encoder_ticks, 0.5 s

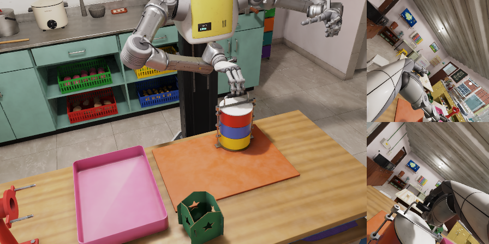R joints 70 49 -99 130 -15 -98 111, 610 -98 250, 67 -4 -74, 74 1 67, 14, tips 17 38 133, 26 68 135, 7 69 135, -11 67 131. L joints 10 73 -4 133 76 -15 91, 566 248 448, 13 -99 -4, -99 -13 -6, 104, tips 9 10 133, 25 -112 135, 7 -113 135, -11 -113 131. Torso joints 765. Base. Camera 1574 -606 888, -78 23 -58, 32 95 -5
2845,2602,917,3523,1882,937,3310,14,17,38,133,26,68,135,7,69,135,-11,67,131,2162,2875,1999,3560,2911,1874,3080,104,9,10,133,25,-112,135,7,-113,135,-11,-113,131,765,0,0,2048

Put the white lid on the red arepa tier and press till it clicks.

2859,2608,918,3535,1901,936,3311,0,20,72,116,22,48,128,6,57,131,-11,63,130,2158,2876,2005,3564,2908,1873,3084,104,9,10,133,25,-112,135,7,-113,135,-11,-113,131,765,0,0,2048
